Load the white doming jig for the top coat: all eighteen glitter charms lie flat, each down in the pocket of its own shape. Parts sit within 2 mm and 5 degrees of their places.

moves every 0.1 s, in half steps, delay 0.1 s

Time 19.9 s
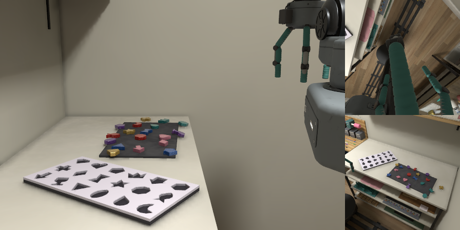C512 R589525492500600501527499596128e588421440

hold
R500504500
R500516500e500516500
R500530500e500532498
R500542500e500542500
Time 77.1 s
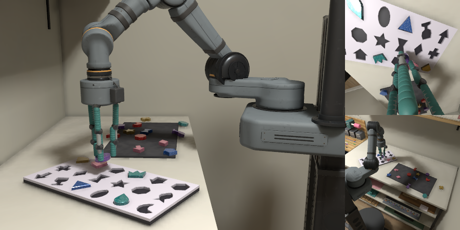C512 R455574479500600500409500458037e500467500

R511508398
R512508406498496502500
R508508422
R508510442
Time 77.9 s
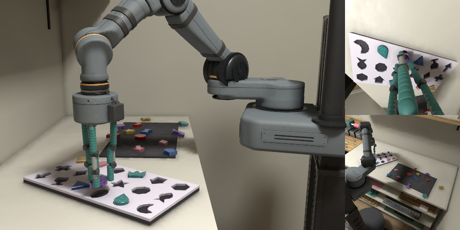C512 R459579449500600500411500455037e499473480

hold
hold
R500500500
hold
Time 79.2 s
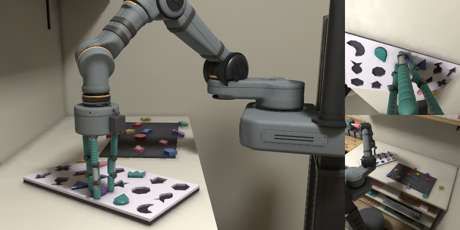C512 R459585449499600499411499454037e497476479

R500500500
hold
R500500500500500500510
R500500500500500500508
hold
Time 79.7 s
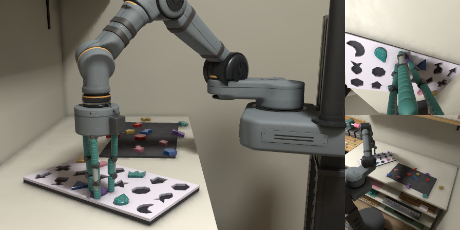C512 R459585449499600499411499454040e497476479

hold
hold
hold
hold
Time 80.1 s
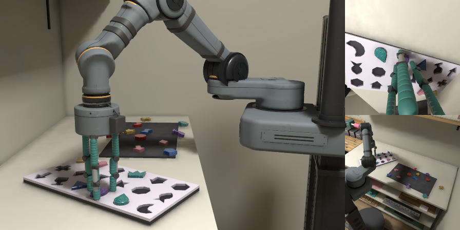C512 R459585449499600499411499454046e497476479

hold
hold
R500484500500500500508
R501468504
R503460525500508500500
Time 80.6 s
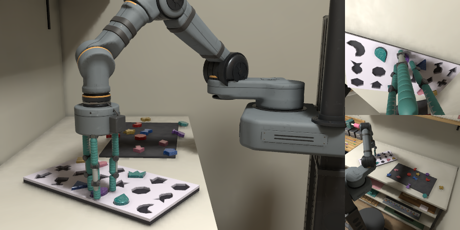C512 R459584449499600499411499454046e498475479

R508460551500518498500
R510466578500524498500
R514476597500524500500
R517486606500524500500
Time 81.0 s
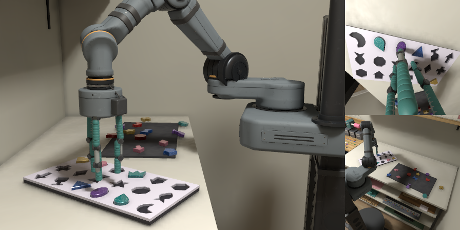C512 R460576459499600499407499464053e501469488

R518490608500524498500
R516494610500524498500
R514498607502524498500
R516500610502526498500
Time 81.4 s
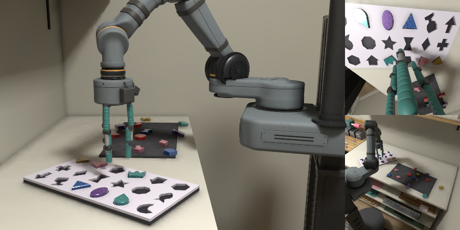C512 R464573482499600499402499481053e506462504

R516502610500526498500
R516502610500524498500
R516504608502524498500
R514506607502524498500
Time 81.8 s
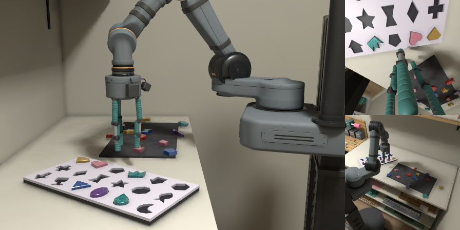C512 R467574506499600499400499500053e510460518

R517508606500524498500
R515508603500524500500
R515510595502524500500
R512510578502522500500
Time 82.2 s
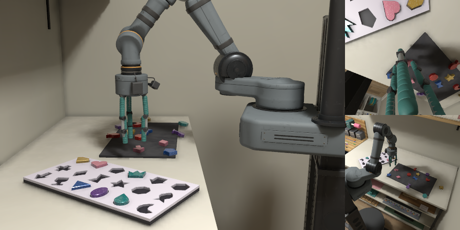C512 R471575529500600499402500518053e513459532

R508512557502518500500
R504518531
R500522510
R500514500500500498500
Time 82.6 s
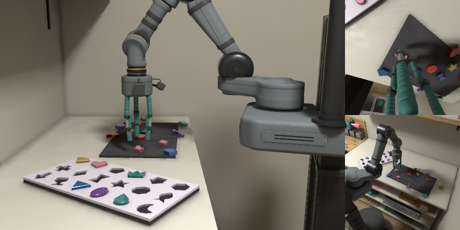C512 R473578542499600500405500530053e513460539

hold
R500500500
hold
hold
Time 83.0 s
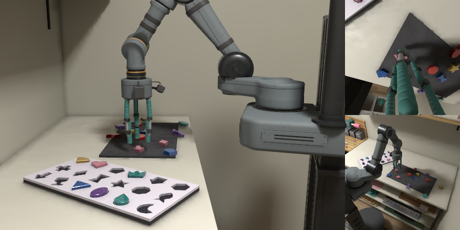C512 R473580542500600500405500530053e511461539

hold
R498500498
hold
hold
hold
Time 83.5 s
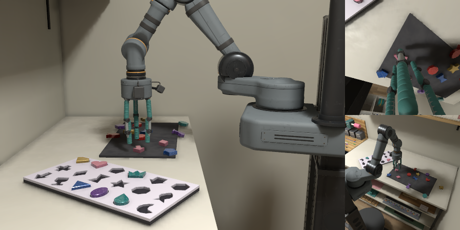C512 R473580542500600500405500530053e511461539

R500516498
R498532498
R498530498
R500518498500500500480
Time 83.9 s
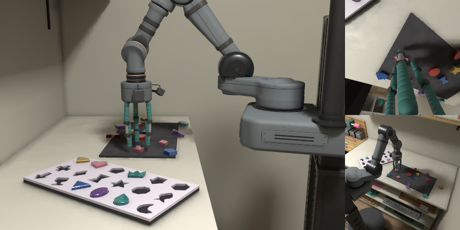C512 R473584541500600500405500530053e509463539

R502508500
R502504500
hold
R500502500
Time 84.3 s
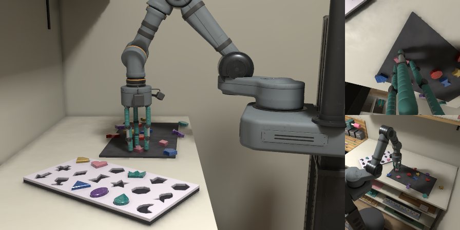C512 R473586541500600500405500530041e507464539

hold
hold
R500502500500500500493
hold
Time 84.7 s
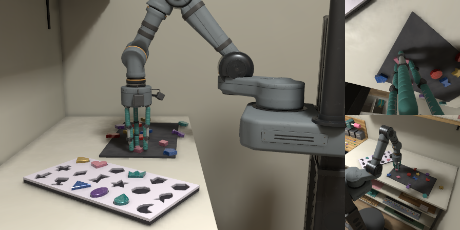C512 R473586541500600500405500530038e507464539

hold
R500486500500500500490
R496470497
R483458482500510500500
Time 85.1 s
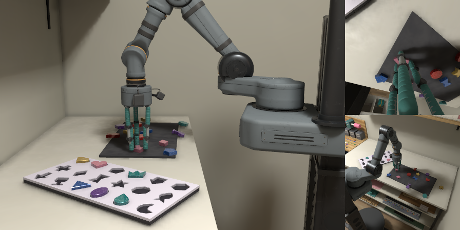C512 R473585541500600500405500530038e508464539

R465456462500520500500
R445464441500526500500
R430474424502528500500
R424484416502528500500
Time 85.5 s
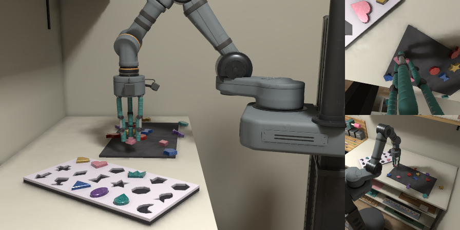C512 R466576534500600500409500542037e508462533

R422490416500526500500
R423496418500528502500
R423498418500528502500
R422500416500526502500
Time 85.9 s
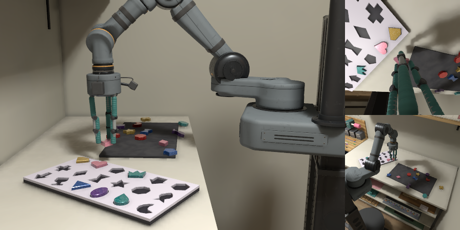C512 R449574516501600500420501560037e498467521

R422504416500526502500
R422506416500528502500
R422506416499528504500
R425508419501528504500
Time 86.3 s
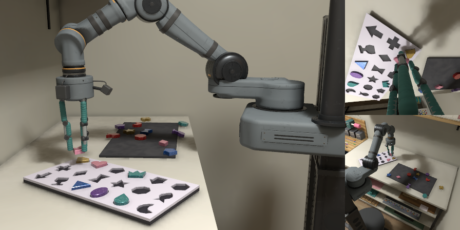C512 R432574498501600500434501575037e485478508

R428510426501526504500
R439512438500522502500
R454512456500520502500
R474516478
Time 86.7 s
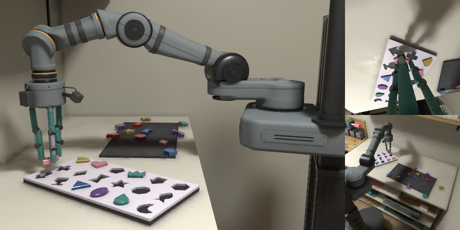C512 R418576482501600500450501587037e475496494

R489520494
R496518501500500502500
R500512502
hold
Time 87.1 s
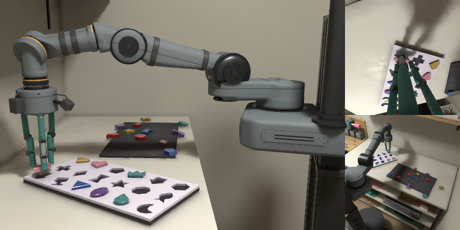C512 R415580479500600500455500589037e473503491

R500500500
hold
hold
R500508500500506502500
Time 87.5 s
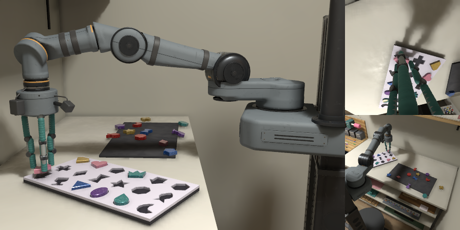C512 R415581479500600500455500589037e473503492

R500514502500510502500
R500516502500508500500
R500516502
R500514500
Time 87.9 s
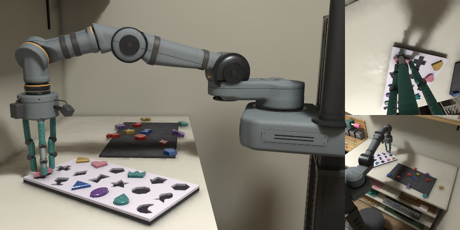C512 R415584480499600500459500591037e473503492

R500510500
R500506502
hold
hold
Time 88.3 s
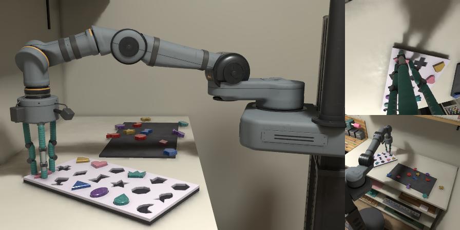C512 R415586480499600500459500591037e473504492

R500500500500500500510
R500500498500500500508
hold
hold
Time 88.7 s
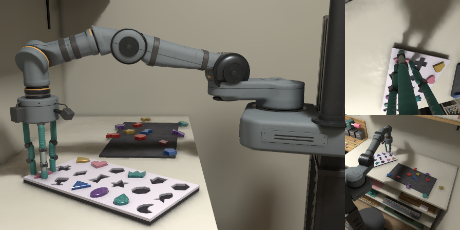C512 R415586480499600500459500591045e473504492

R500500500
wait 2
R500484500500500500505
R501468504
R507460526500498502500
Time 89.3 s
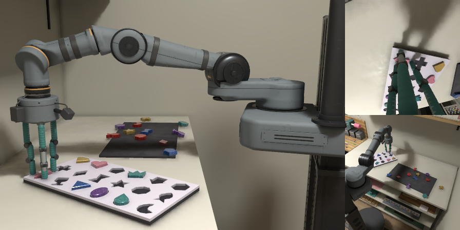C512 R415584480499600500459500591047e473503492

R515460554500498500500
R522466582500498500500
R527476598500496498500
R531486607500496498500
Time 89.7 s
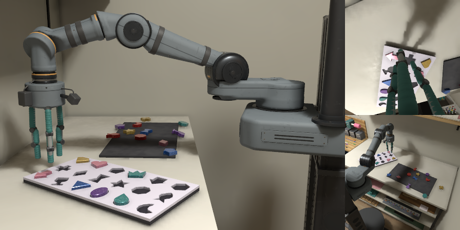C512 R418576490498600500458499591050e476492500

R532490609498496498500
R532494609500496500500
R530496609500496500500
R531498607500496498500
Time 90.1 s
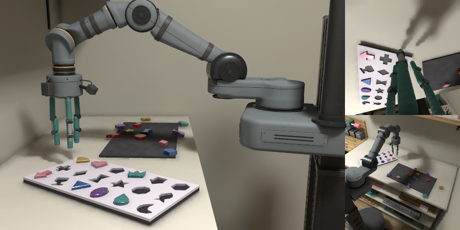C512 R424574514498600500455499589051e482482516

R530500609
R528500608500496498500
R530502609
R530504609500496500500
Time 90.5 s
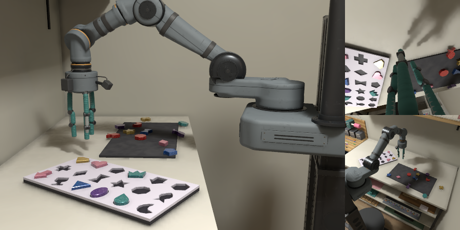C512 R431574537499600500453500588051e486478530

R528504608500496500500
R530506609
R529508606500496498500
R527508604
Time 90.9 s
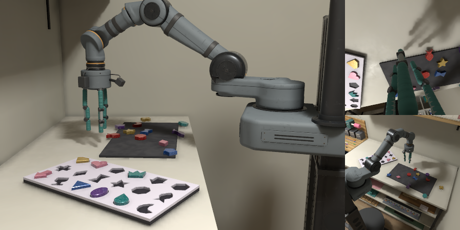C512 R437575560499600499450500587051e490478544

R525508597502496500500
R522510580
R516512559500498500500
R506516530
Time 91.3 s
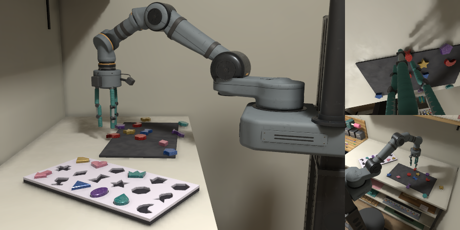C512 R443577581500600500448500585051e493482557

R500522510
R500516500502500500500
hold
hold
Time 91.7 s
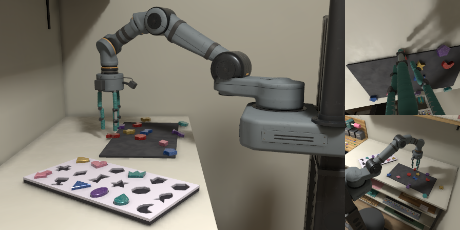C512 R444580585500600500447500585051e493484560

hold
R500516500
R502532500500498500500
R502532500
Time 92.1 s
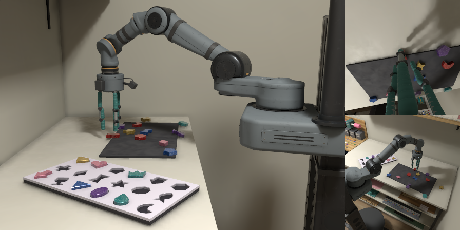C512 R444581585500600500447500585051e493485560

R502520500500500500480
R500508500
R500504500
hold
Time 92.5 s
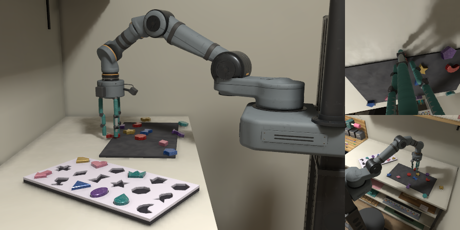C512 R445586585500600500447500585044e492487560

hold
hold
R500486500500500500490
R501470496500498500490
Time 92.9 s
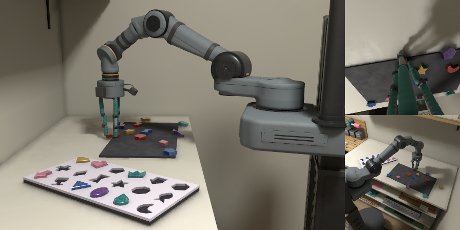C512 R445586585500600500447500585035e492487560

R509460477500492500490
R518462453500486500500
R528468426500484500500e531444461
R536476407500482498500
